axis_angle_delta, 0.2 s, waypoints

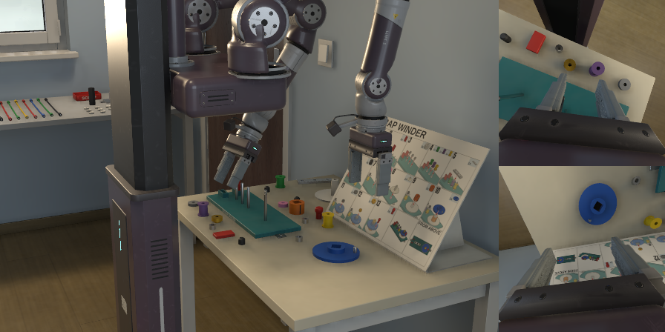R 296 -259 170, 0 0 -100, 0 100 0, 94. L 124 143 86, -53 -11 -84, -22 98 1, 50. Base. Camera -543 -1440 629, 40 87 -28, 91 -42 0

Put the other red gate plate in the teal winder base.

left position: -1.0 -2.5 -0.8; rotation: -0.01 -0.12 -0.99 12.3
base: 0.0 0.0 0.0
